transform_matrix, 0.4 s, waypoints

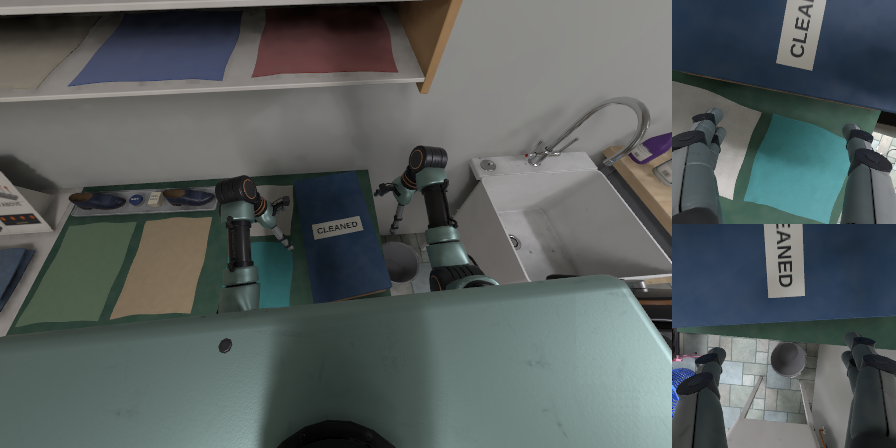R 486 -215 173, -4 28 -96, 99 11 -1, 126, tips 0 -75 146, 12 74 147, -12 74 147. L 456 132 171, 4 -28 -96, -97 -25 3, 126, tips 0 75 145, 12 -74 147, -12 -74 147. Base. Head -6 63. Camera 116 -7 835, 45 -4 -89, -10 -100 0
right matrix: -0.103 0.994 -0.044 0.486 0.955 0.111 0.275 -0.215 0.278 -0.013 -0.960 0.173; gripper: 0.126; thumb: 0.000 -0.075 0.146; index: 0.012 0.074 0.147; middle: -0.012 0.074 0.147
left matrix: 0.247 -0.968 0.041 0.456 -0.928 -0.248 -0.279 0.132 0.281 0.031 -0.959 0.171; gripper: 0.126; thumb: 0.000 0.075 0.145; index: 0.012 -0.074 0.147; middle: -0.012 -0.074 0.147
base: 0.000 0.000 0.000
head: -0.098 1.099

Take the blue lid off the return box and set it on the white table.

right matrix: -0.039 0.998 -0.039 0.491 0.954 0.049 0.296 -0.200 0.297 -0.025 -0.954 0.147
left matrix: 0.199 -0.979 0.033 0.452 -0.934 -0.200 -0.297 0.119 0.298 0.029 -0.954 0.146
